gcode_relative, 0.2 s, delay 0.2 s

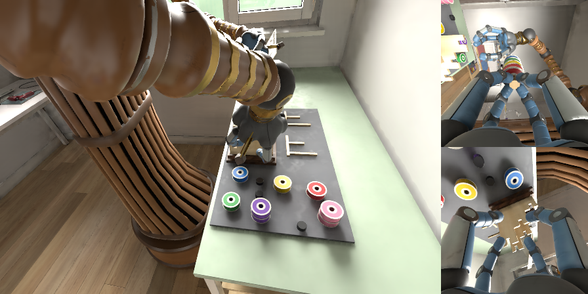R 464 -198 195, -10 52 -85, -35 78 52, 68, tips 0 -44 178, 44 1 178, 0 44 179, -44 0 179. L 442 34 337, -5 -100 3, 68 -1 73, 16, tips 0 18 178, 18 0 178, 0 -18 178, -18 0 178. Base. Camera 470 -690 602, -17 73 -66, 99 13 -11

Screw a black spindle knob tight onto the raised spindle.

T1 G91 G1 X5.7 Y-6.1 Z-24.7 A-9.7 B-2.7 C3.0 S68.1
T2 G91 G1 X-0.3 Y-0.1 Z0.2 A0.6 B13.8 C0.1 S1.3
